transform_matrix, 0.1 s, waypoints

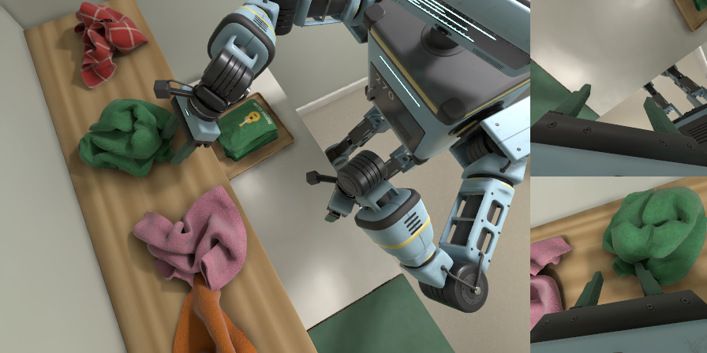R 722 -51 474, 71 0 -71, -2 -100 -1, 57. L 407 182 300, -1 -2 -100, -78 -63 2, 94. Base. Camera 668 285 1044, -16 -31 -94, -90 44 0
right matrix: 0.707 -0.016 0.707 0.722 -0.019 -1.000 -0.004 -0.051 0.707 -0.011 -0.707 0.474; gripper: 0.057
left matrix: 0.627 -0.779 -0.007 0.407 -0.779 -0.627 -0.016 0.182 0.008 0.015 -1.000 0.300; gripper: 0.094
base: 0.000 0.000 0.000

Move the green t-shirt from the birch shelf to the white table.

right matrix: 0.698 -0.017 0.716 0.726 -0.020 -1.000 -0.003 -0.051 0.716 -0.012 -0.698 0.467
left matrix: 0.628 -0.778 0.002 0.407 -0.778 -0.628 -0.015 0.182 0.013 0.008 -1.000 0.301
base: 0.000 0.000 0.001
